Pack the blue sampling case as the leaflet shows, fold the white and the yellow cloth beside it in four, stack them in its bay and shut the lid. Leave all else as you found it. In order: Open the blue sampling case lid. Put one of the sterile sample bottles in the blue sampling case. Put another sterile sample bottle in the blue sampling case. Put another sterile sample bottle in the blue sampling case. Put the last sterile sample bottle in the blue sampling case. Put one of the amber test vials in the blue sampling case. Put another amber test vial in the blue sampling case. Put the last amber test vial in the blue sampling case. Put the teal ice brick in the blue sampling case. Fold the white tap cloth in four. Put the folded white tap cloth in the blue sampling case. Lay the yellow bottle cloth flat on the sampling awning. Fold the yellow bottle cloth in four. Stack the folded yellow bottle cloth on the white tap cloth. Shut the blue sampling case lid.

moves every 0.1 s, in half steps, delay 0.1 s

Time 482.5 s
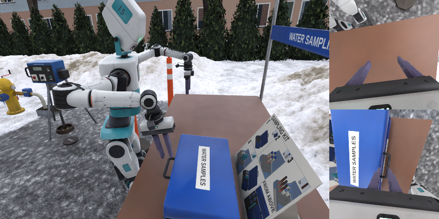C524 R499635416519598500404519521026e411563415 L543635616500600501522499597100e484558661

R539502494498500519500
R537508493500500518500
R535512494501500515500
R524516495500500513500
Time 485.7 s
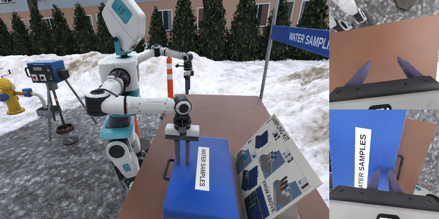C524 R514643414500600500402500521026e440569410 L543635616500600500523500597100e484558661

R504524498
R504526498
R504528498
hold
R503504496500500500500
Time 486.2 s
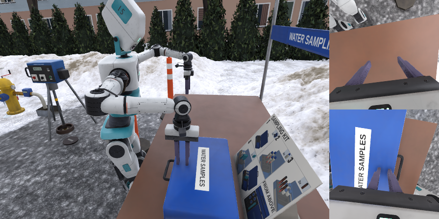C524 R514643414500600500402500521026e440569410 L543635616500600500522500597100e484558661

R504504498
hold
hold
hold
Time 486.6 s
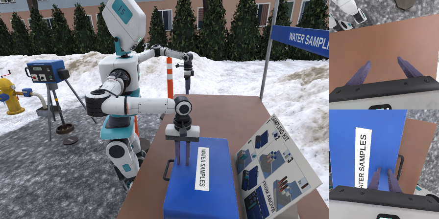C524 R515643413500600500402500521026e440569410 L543635616500600500522500597100e484558661

hold
R503488501
R503472501
R500464500
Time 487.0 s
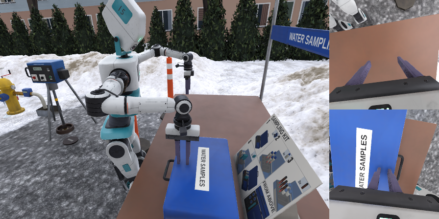C524 R515642413500600500402500521026e440569410 L543635616500600500522499597100e484558661

R497466499
R500478500
hold
hold
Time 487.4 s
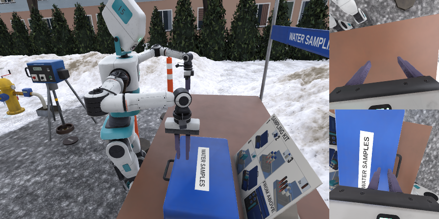C524 R515636413500600500402500521026e440568410 L543635616500600500522499597100e484558661

hold
R497484499500500500540
R495468498500500500540
R489454496500500500540
R483446493500500500540
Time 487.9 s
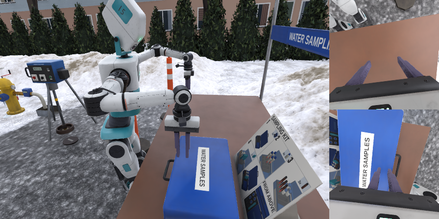C524 R514632413500600500402500521027e439568410 L543635616500600500522499597100e484558661

R479444490500500500540
R474444488500500500540
R469448487500500500540
R463452485501500502539
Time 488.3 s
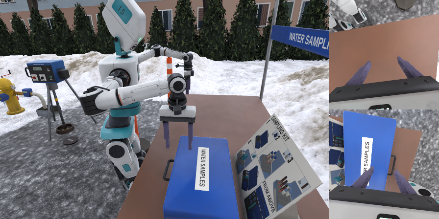C524 R510620411501600500402501521089e436567410 L543635616500600500522500597100e484558661

R460458482
R457464481
R461472484
R470480488e474480506
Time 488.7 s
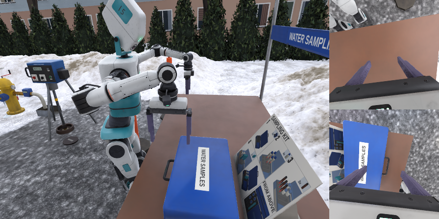C524 R501610408500600500402500521128e429565411 L543635616500600500522500597100e484558661

R483490493
hold
hold
hold
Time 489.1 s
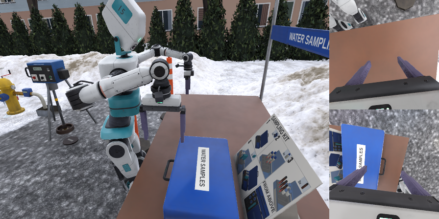C524 R497607406500600500402500521128e425562411 L543635616500600500522500597100e484558661

hold
hold
hold
hold
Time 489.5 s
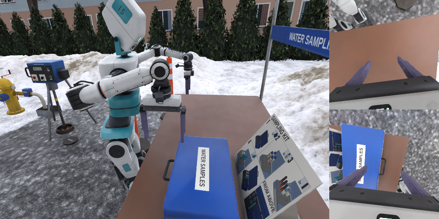C524 R497607406500600500402500521128e425563411 L543635616500600500522500597100e484558661

hold
hold
hold
hold
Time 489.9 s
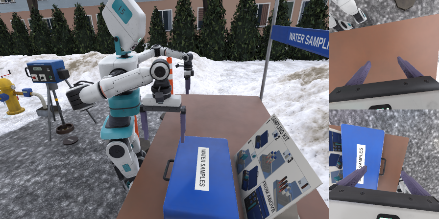C524 R497607406500600500402500521128e425563411 L543635616500600500522500597100e484558661

hold
hold
hold
hold
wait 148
done
